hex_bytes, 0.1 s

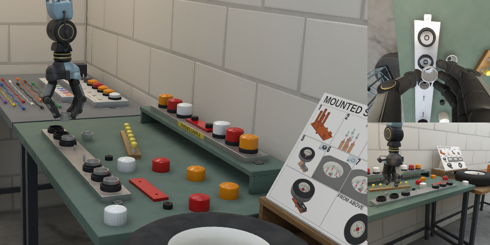R -390 482 2040, 3 100 2, 90 -4 43, 36, tips 0 -29 176, 30 25 178, 0 31 179, -30 23 177. Camera 1448, 1 24 97, 100 -5 0

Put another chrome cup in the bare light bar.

8027F5839800800800DC18008008008008008008008117FF800800800
